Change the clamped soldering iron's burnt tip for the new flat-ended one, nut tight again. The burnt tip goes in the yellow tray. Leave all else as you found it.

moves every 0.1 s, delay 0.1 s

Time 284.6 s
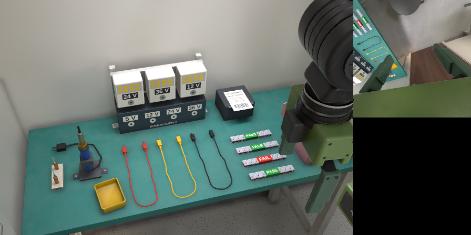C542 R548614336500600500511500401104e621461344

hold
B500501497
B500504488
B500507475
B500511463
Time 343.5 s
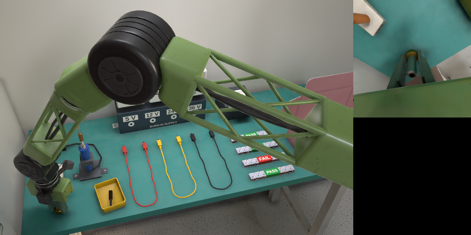C542 R412734401500600500597500475027e483582377

hold
hold
R500489500
R500476500500499500500
R501460502500494500500
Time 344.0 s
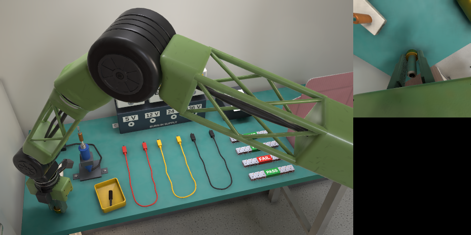C542 R412731401500600500597500475026e483581377

R502452503500489500500
R503447506500487500500
R505446510500486499500
R507448515499486499500
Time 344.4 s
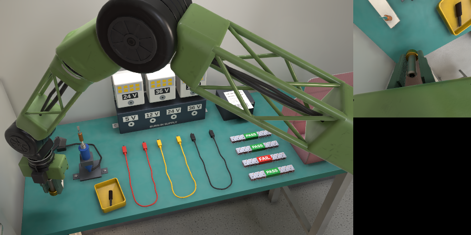C542 R413709403500600501600501491026e489565376

R509450518499486500500
R512452523500486500500
R514455528500485500500
R516460533500485500500
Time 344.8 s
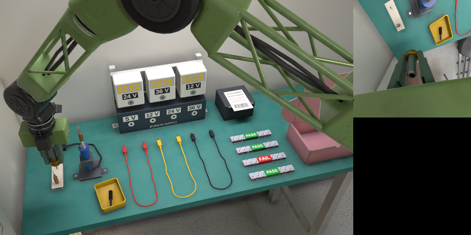C542 R418687412500600500599500514026e498550380

R518466538500486499500
R519475538500487499500
R518486537500489500500
R514497530500491500500
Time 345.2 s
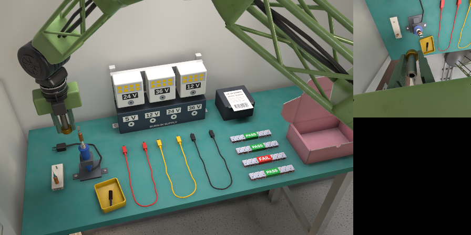C542 R425674428500600500594500534026e507541388

R510505521501493500500
R505509511501496500500
R502505503500498500500
R500502500
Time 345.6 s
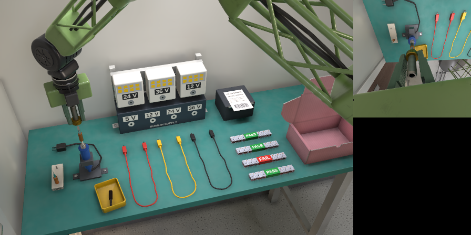C542 R429676436500600500591500542026e510541393

hold
R500500500
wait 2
R500509500
R500518500
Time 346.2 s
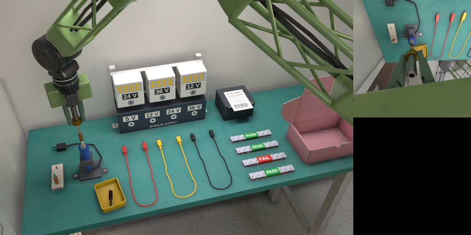C542 R429676436500600500590500543026e510542394

R499524500
R500524499
R500524499
R500524500
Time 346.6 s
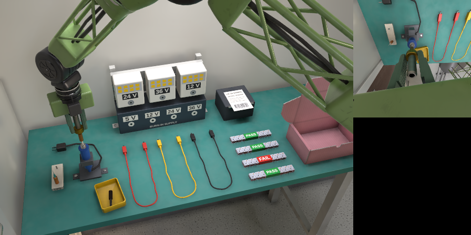C542 R429686436500600500590500543026e507547395

R500525501
R500524501
R500518500
R500513499
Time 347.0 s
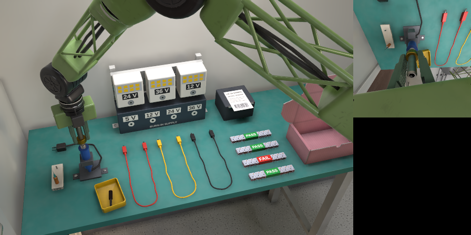C542 R429697436500600500590500543026e504554397

R500508500
R500505500
R500502500
hold
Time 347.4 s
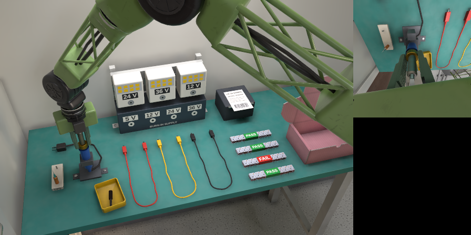C542 R429701436500600500590500543026e502556398

hold
R500501501500513500500
R500501501500528500500
R500501500500535500500
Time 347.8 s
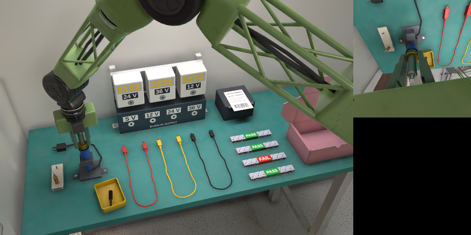C542 R429701436500600500595500530026e502557398

R500501500500538500500
R500501501500540500500
R500501501500540500500
R500501501500540500500
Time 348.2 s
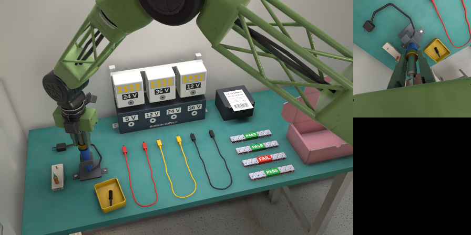C542 R429701436500600500596500472026e502557398

R500501500500540500500
R500501500500540500500
R500501501500540500500
R500501501500540500500
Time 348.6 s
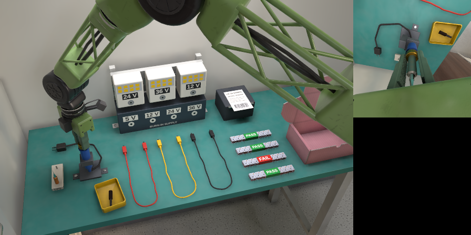C542 R429701436500600500563500423026e502556398

R500501501500540500500
R500501500500540500500
R500501500500540500500
R500501500500540500500
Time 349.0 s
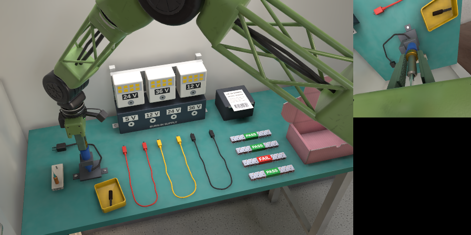C542 R429701436500600500507500400026e502557398

R500501500500540500500
R500501500500540500500
R500501500500540500500
R500501500500540500500
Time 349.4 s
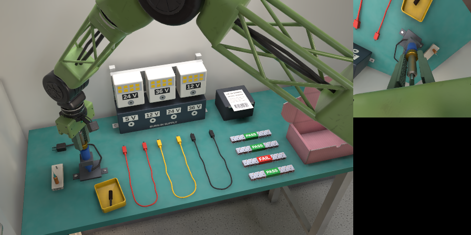C542 R429701436500600500449500414026e502556398

R500501500500540500500
R500501500500540500500
R500501500500539500500
R500501500500539500500
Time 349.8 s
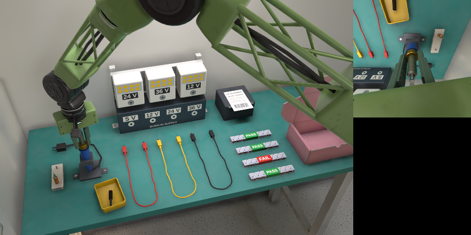C542 R429701436500600500409500459026e502557398

R500501500500540500500
R500501500500540500500
R500501500500540500500
R500501500500540500500
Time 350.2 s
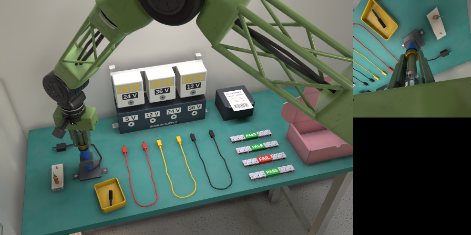C542 R429701436500600500402500519026e502557398

R500501500500539500500
R500501500500539500500
R500501500500537500500
R500501500500532500500
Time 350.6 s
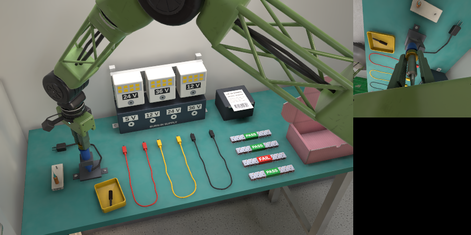C542 R429701436500600500429500571026e502557398

R500501500500523500500
R500502500500512500511
R500502500500493500500
R499501500500476500500
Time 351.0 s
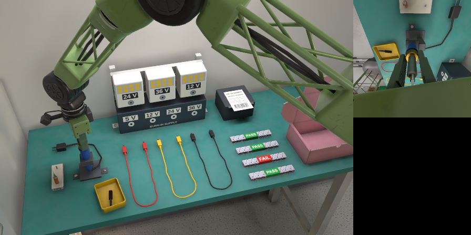C542 R429701436500600500450500587033e502557398

R500499500500466500500
R500499500500461500500
R500500500500459500500
R500500500500459500500
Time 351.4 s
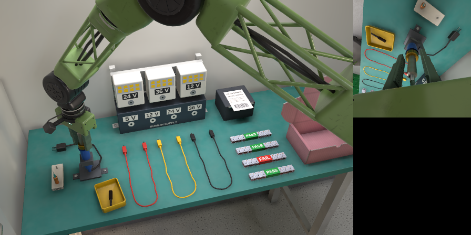C542 R429701436500600500413500549037e502557398

R500500500500460500500
R500500500500460500500
R500500500500459500500
R500500500500459500500
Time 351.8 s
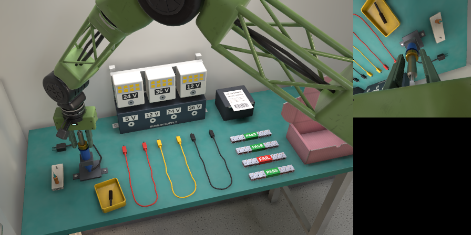C542 R429701436500600500401500489037e502557398

R500500500500460500500
R500500500500460500500
R500500500500460500500
R500500500500460500500
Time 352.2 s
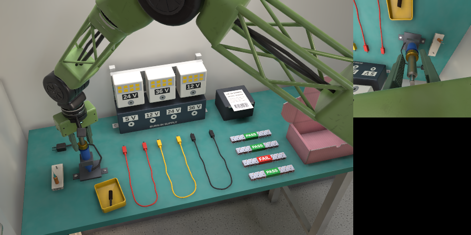C542 R429701436500600500426500433037e502557398

R500500500500459500500
R500500500500459500500
R500500500500460500500
R500500500500460499500
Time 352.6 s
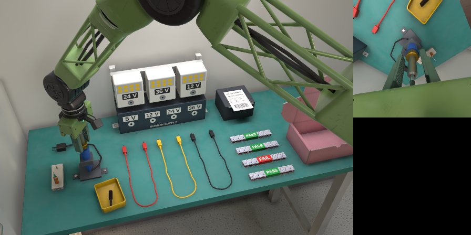C542 R429701436500600500479500402037e502557398

R500500500500459500500
R500500500500459500500
R500500500500460500500
R500501500500460500500
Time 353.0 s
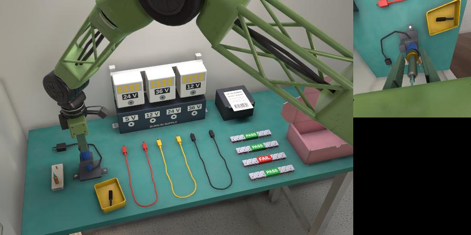C542 R429701436500600500540500408037e502557398

R500500500500460500500
R500500500500460500500
R500500500500459500500
R500500500500459500500
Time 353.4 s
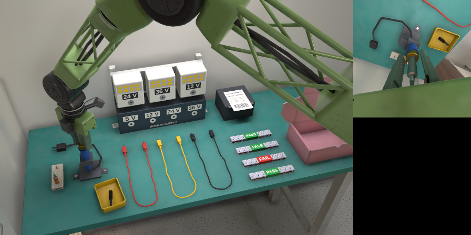C542 R429701436500600500586500449037e502557398

R500500500500460500500
R500500500500460500500
R500500500500460500500
R500500500500459501500
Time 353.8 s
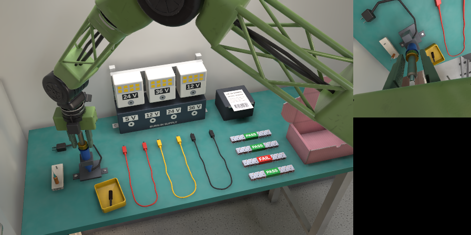C542 R429701436501600500600499509037e502557398

R500500500500461501500
R500500500500465500500
R500500500500472500481
R500500500500481500500
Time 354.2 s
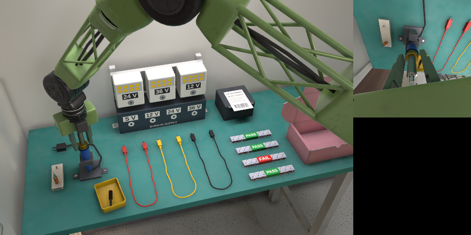C542 R429701436500600500579500561037e502557398

R500500500500490500500
R500500500500496500500
hold
hold
